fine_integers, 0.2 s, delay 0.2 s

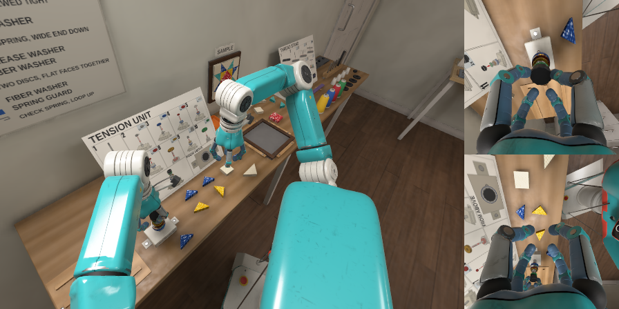R 377 -175 194, -1 0 -100, -38 92 0, 34, tips 0 -24 123, 23 0 123, 0 23 123, -23 0 123. L 511 57 123, -1 0 -100, -99 -16 1, 28, tips 0 26 124, 30 0 124, 0 -15 120, -19 0 121. Camera 265 248 676, 15 -67 -73, -94 -33 10
37698,-17546,19363,6145,-30753,26,3372,0,-2365,12318,2347,0,12320,0,2347,12320,-2347,0,12320,51111,5680,12339,23883,-20368,-107,2814,0,2608,12377,2990,0,12444,0,-1547,11974,-1894,0,12090

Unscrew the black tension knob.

37681,-17556,19378,6146,-30752,24,3443,0,-2424,12337,2411,0,12293,0,2412,12293,-2412,0,12293,50497,2411,12163,23979,-20347,-110,2609,0,1806,12104,1674,0,12067,0,-2067,12227,-1995,0,12125
